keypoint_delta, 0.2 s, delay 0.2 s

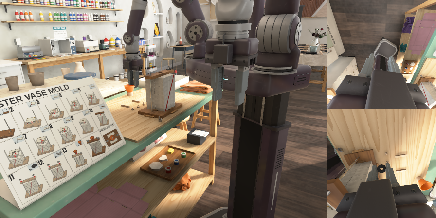R -164 274 1186, -2 100 1, -85 -2 52, 25. L 139 151 494, 1 100 1, -76 0 65, 42. Base. Camera 1307, -1 34 94, 100 3 0

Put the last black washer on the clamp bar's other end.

R558414459501499501509501496 L501500500499500499499500499 B500500500
